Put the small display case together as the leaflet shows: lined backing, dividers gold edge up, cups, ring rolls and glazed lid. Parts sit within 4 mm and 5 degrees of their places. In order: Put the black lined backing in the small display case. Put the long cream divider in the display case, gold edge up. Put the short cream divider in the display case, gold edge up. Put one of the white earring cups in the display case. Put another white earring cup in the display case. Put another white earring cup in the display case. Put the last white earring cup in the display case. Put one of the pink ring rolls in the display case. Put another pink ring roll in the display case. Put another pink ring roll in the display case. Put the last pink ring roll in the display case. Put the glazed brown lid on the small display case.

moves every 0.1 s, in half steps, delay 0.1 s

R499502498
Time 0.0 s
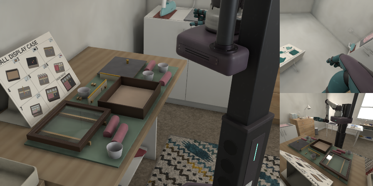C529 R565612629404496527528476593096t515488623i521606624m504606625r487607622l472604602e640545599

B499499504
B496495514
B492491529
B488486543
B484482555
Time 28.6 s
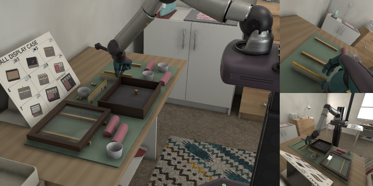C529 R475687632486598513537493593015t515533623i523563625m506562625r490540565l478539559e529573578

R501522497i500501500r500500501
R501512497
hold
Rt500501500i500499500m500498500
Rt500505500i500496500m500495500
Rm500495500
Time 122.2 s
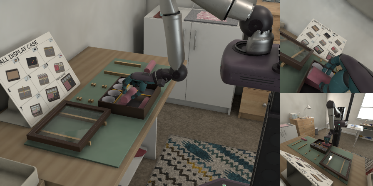C529 R491677565449586505419451533026t515525624i524566626m506566625r490541560l478540554e528563569

R503514503502498499500
R503512501504500498500
R501516497505500498500
R500522496505500498500
R499528494507500497500
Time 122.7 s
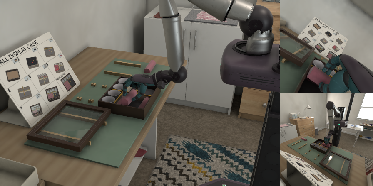C529 R491681565451587506418451531026t515525625i524566626m506566625r490541560l478540554e527566569

R499528494508502499500
R499526494510502498500
R499524494
R499522494507500497500
R499520494505500498500
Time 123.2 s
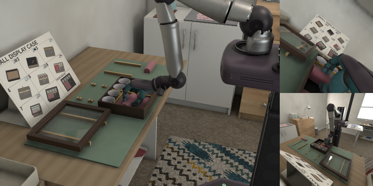C529 R491686565452587512418451529026t515525625i524566626m506566625r490541560l478540554e525571566

R500520496505500498500t500506499i500497499m500499500
R501514497t500502500i500499500
Rt500499500i500501500m500501500
R503502497503500501500t500497500i500503500m500503500
Rt500496500i500504500m500504500
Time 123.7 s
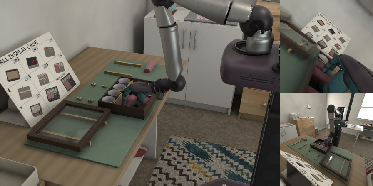C529 R491689564453587514417451528029t515523625i524568626m507567626r490541560l478540554e524574565

R501502497m500504500
Rt500499500i500504500r500500502l500500502
hold
hold
R501500497t501500500l500499501
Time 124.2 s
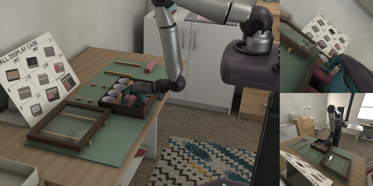C529 R491689564453587515417451527036t515521625i524573626m507571626r490541562l478540556e524574565

R503500497
Rr500499501
Ri500499500l501500501
Rr500500502
Rt499500500r500500501
hold
R501498497
R501478497
R501454502t500495500i500505500m500505500r500500501
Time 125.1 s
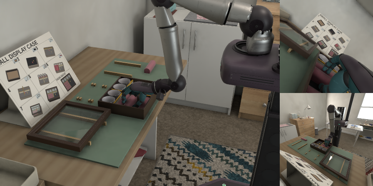C529 R491688564453587515417451527035t515522625i524572626m507571626r490540563l479540557e524573565

R504440520498500496500r500500502l500500502
R511444545498500495500m500505500
R517462580498500490500
R523482608497500488500r500500501
R526494624495500485500
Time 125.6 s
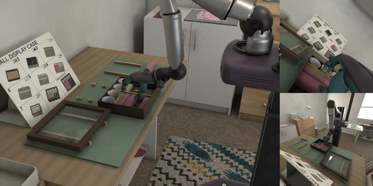C529 R493678573457589513415455528044t515517625i524577626m507577626r490540565l479540559e531558571

R529498631495500485500
R529498631495498485500
R529500631495498485500
R527500632495500485500
R529500631497500484500
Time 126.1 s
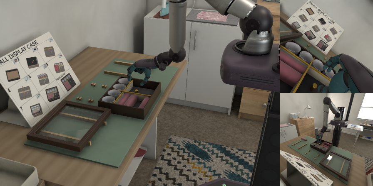C529 R499677602467594509411466529045t515517625i524577626m507577626r491540566l479540559e542552586

R528498629497500484500
R528498629497500484500
R528500629495500485500
R528500629495500485500
R529500631495500485500
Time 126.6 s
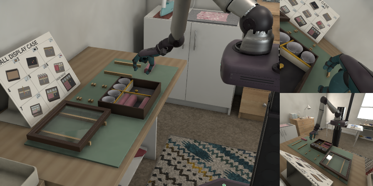C529 R506677631479598506407478529045t515517625i524577626m507577626r491540566l479540559e553551599

R529498631497500484500
R528498629498500486500
R528502623498500486500
R523512597497500488500
R516522565498500490500
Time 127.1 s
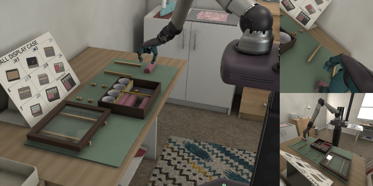C529 R513677660490599503405490530045t515517625i524577626m507577626r491540566l479540559e560557608

R507520530
hold
hold
R501500497
hold
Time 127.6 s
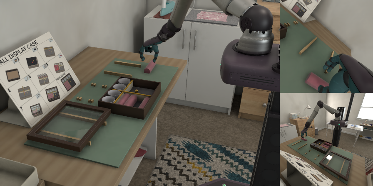C529 R514680666493600502405493530045t515517625i524577626m507577626r491540566l479540559e559561610

R501502497
R501518497
R501534497
R501546497
R502548499
R502540499
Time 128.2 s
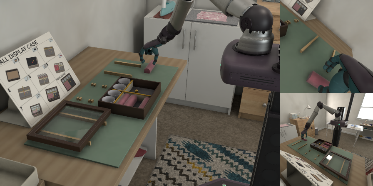C529 R514686666493600502405493530045t515517625i524577626m507577626r491540566l479540559e559567612

R503532497
R501518497
hold
hold
Rt500506500i500493500m500494500
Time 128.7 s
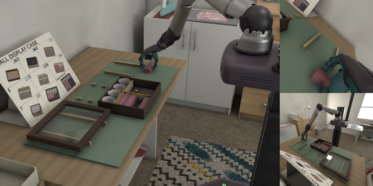C529 R514691666493600502405493530045t515517625i524577626m507577626r491540566l479540559e559570613

hold
Ri500493500m500494500
Rt500505500i500493500m500494500
Rt500504500i500493500m500494500
Rt500505500i500492500m500494500
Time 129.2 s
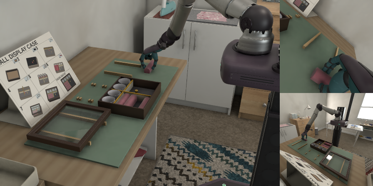C529 R514691666493600502405493530030t515523625i524568626m507569626r491540566l479540559e559570613

Rt500500499i499498499m500497500
Rt501506499i499495499m500498499
Rt501511497i499494498m499497498r500500498l500500498
Rt502515497i499493498m499496498r500500497
Ri499493498l501500497
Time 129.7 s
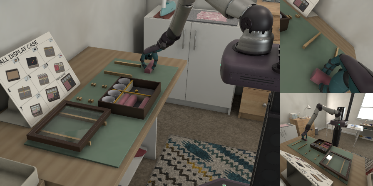C529 R514691666493600502405493530028t515523624i524566626m506566625r491540565l479540558e559570613

Ri499492498m500495498r500500497
Rr499500497l501501498
Rl500500498
Rr500500497l500500498
hold
R501496497r500501497l500501498
R501478497
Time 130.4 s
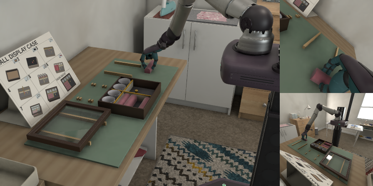C529 R514691666493600502405493530027t515524624i524565626m506566625r490540559l479540554e559570613

R501454497
R501434497t501514497r500501498l500501498
R500428491
R495436469
R492450442497500499500r499502499
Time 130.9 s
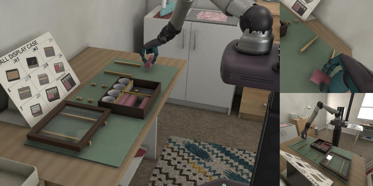C529 R514680666493600502405493530027t514524624i524565626m506566625r490542556l478542551e559559608

R487470410
R484486385496500500500
R480496369496500502500
R480498365496500502500
R479500363496500502500
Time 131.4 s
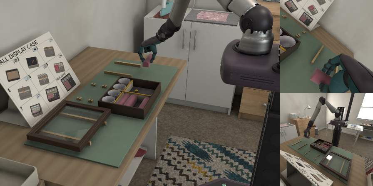C529 R510674644493600500405493530027t514524624i524565626m506566625r490543556l478542551e556548599

R482500364494500501500
R482500364494502501500
R480500365
R480500365496502502500
R480500365496500502500
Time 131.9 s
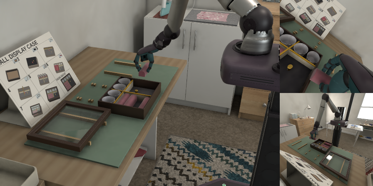C529 R505674615492600497405493532027t514524624i524565626m506566625r489543556l478542551e548542585

R482500364496500502500e464480413
R482500364496500500500e466484408
R480500365496500500500t503513497e471484404
R481500366494502501500
R481500366
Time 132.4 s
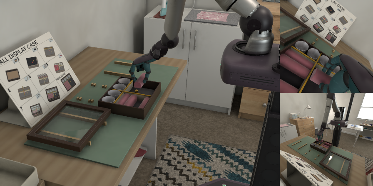C529 R500673585491599494406494532027t514524624i524565626m506566625r489543556l478542551e540539565

R481500371496502502500
R484500389496500502500
R489500415
R494502450
R498502477
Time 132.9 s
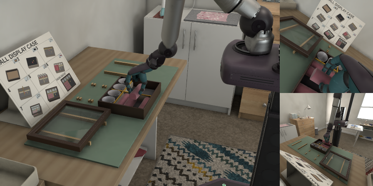C529 R497673561490599491406494533027t515524624i524565626m506566625r489543556l478542551e537539548

hold
hold
hold
R499512498499502503500
R499524498
R499530498499504503500
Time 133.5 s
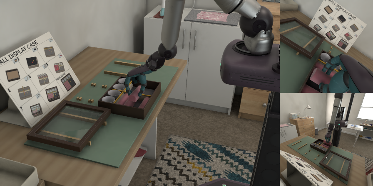C529 R496674560489599490406493533027t515524624i524565626m506566625r489543556l478542551e536541548

R499528498
R502520499501502502500
R503514501
R503512501503500501500
R499514498504500500500
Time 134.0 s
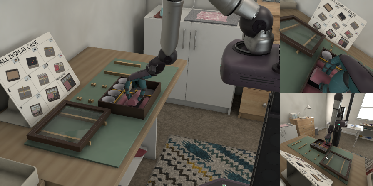C529 R496679560488599490407492535027t515524624i524565626m506566625r489543556l478542551e533545548

R500520496505500498500t501514497m500496499
R499522494505500498500
R500524496
R500522496
R500522496
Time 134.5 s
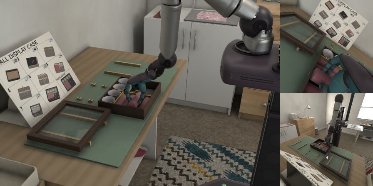C529 R496683560489599493407492535027t514524624i524566626m507566625r489543556l478542551e530549546

R500520496t501510498i499493498m500496499
Rt500503500i500498500m500499500
R501504497t500499500i500501500m500501500
Rt500496500i500503500m500503500
R503500497
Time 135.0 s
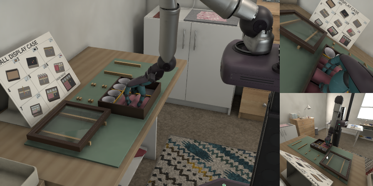C529 R496685560489599493407492535029t515524624i525567627m507568626r489543556l478542551e529551546

hold
Rm500501500
Rt500496501
hold
hold
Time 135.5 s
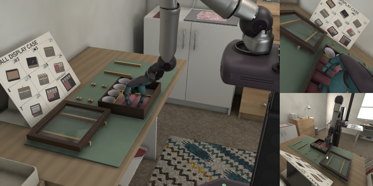C529 R496685560489599493407492535032t515523624i525569626m507570626r489543556l478542551e529551545

R500482496t500495500
R495462489503500501500t500492500i500506500m500503500r500499501l500499501
R478452470505500507500t500496500i499505500r500499502
R458460449507502512500t500502500i499503499r500498506l501498505
R439476426512502517500r500499504l501499504e512494399
